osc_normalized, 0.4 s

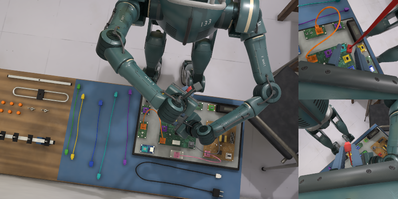R 399 25 388, -53 31 -79, 50 87 1, 17. L 451 3 120, -39 -57 -72, -84 54 2, 34. Base. Camera 666 -87 1420, -21 -2 -98, -14 99 1

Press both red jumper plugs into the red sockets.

[0.000, 0.000, 0.000, 0.000, 0.000, 0.000, 1.00, -0.005, -0.014, 0.000, 0.000, 0.000, 0.000, 1.00, 0.000, 0.000, 0.000]
